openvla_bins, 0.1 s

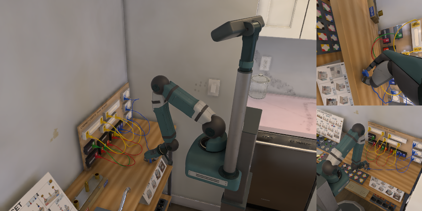R -48 340 1664, -6 52 85, -100 -1 -7, 11, tips 14 29 124, 15 66 125, 7 43 74. Camera 1940, 0 -89 -47

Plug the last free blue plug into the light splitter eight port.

128 128 128 126 129 129 28 128 131 128 128 125 128 128 128 128
